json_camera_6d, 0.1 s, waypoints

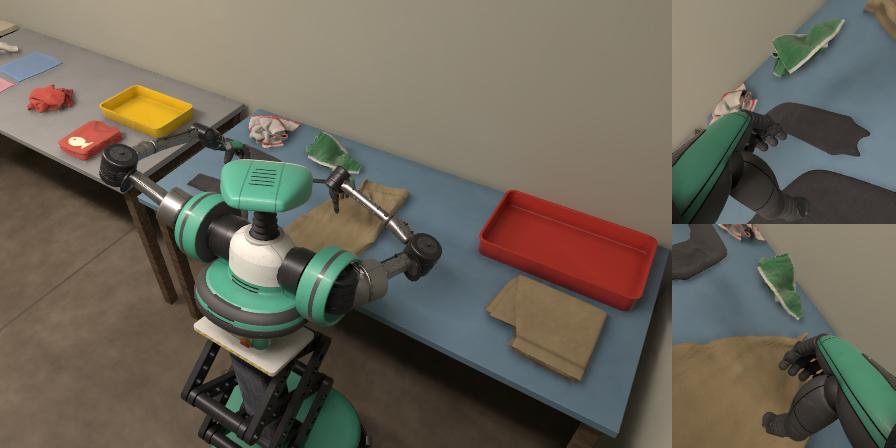R 6 -72 1780, 3 69 72, 11 -72 69, 56, tips 15 11 124, 21 82 126, 4 82 126, -13 82 121, -28 84 109. L -355 -208 1929, 3 73 68, -62 55 -56, 75, tips 15 -2 124, 21 -92 125, 4 -92 125, -13 -92 122, -27 -93 108. Base. Camera 1296, -3 -73 -68
{"right": {"position": [0.006, -0.072, 1.780], "rotation": [-0.994, -0.055, 0.095, 0.106, -0.718, 0.688], "gripper": 0.056, "thumb": [0.015, 0.011, 0.124], "index": [0.021, 0.082, 0.126], "middle": [0.004, 0.082, 0.126], "ring": [-0.013, 0.082, 0.121], "little": [-0.028, 0.084, 0.109]}, "left": {"position": [-0.355, -0.208, 1.929], "rotation": [0.787, 0.404, -0.466, -0.616, 0.550, -0.564], "gripper": 0.075, "thumb": [0.015, -0.002, 0.124], "index": [0.021, -0.092, 0.125], "middle": [0.004, -0.092, 0.125], "ring": [-0.013, -0.092, 0.122], "little": [-0.027, -0.093, 0.108]}, "base": [0.000, 0.000, 0.000]}

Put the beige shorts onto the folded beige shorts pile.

{"right": {"position": [0.006, -0.073, 1.779], "rotation": [-0.994, -0.054, 0.096, 0.106, -0.717, 0.689], "gripper": 0.056, "thumb": [0.015, 0.012, 0.124], "index": [0.021, 0.082, 0.126], "middle": [0.004, 0.082, 0.126], "ring": [-0.013, 0.082, 0.122], "little": [-0.028, 0.084, 0.109]}, "left": {"position": [-0.355, -0.208, 1.929], "rotation": [0.786, 0.405, -0.468, -0.618, 0.547, -0.564], "gripper": 0.075, "thumb": [0.015, -0.002, 0.124], "index": [0.021, -0.092, 0.125], "middle": [0.004, -0.092, 0.125], "ring": [-0.013, -0.092, 0.122], "little": [-0.028, -0.094, 0.108]}, "base": [0.000, -0.001, 0.000]}
